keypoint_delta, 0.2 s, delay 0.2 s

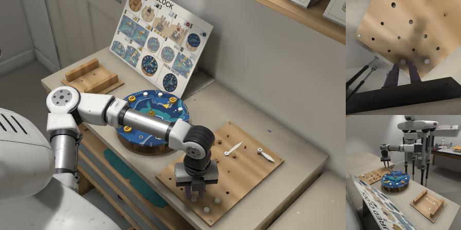R 77 986 653, 1 100 0, 100 -1 10, 25. Base. Camera 1020, 1 72 70, 100 -2 0

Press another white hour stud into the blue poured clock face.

R501515501498499500498500500 B500500500
